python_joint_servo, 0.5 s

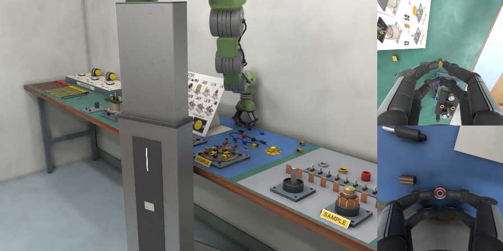R joints -16 23 18 45 147 105 77, 567 -58 -3, 0 0 -100, 6 100 0, 17, tips 19 -16 130, 18 17 130, -18 13 128, -18 -13 128. L joints 42 -22 78 57 61 -149 11, 372 461 175, 0 -1 -100, -99 14 0, 4, tips 19 10 146, 18 -10 146, -18 -4 145, -18 6 145. Torso joints 756. Base. Camera -1252 -892 641, 80 52 -30, 54 -84 -2
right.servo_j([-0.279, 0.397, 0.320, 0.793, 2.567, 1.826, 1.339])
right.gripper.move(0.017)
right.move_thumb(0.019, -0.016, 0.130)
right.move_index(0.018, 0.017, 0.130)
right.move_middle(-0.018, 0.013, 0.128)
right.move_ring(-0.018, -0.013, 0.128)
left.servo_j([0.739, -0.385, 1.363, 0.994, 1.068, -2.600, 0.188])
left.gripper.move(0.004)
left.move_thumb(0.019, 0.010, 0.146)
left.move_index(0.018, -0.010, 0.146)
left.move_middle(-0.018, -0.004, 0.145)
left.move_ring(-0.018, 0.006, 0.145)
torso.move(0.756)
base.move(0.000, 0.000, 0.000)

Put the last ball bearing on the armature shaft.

right.servo_j([-0.281, 0.363, 0.373, 0.830, 2.531, 1.901, 1.304])
right.gripper.move(0.001)
right.move_thumb(0.019, -0.012, 0.128)
right.move_index(0.018, 0.010, 0.128)
right.move_middle(-0.018, 0.011, 0.128)
right.move_ring(-0.018, -0.011, 0.128)
left.gripper.move(0.000)
left.move_thumb(0.019, -0.003, 0.140)
left.move_index(0.018, 0.010, 0.137)
left.move_middle(-0.018, 0.012, 0.137)
left.move_ring(-0.018, -0.011, 0.137)
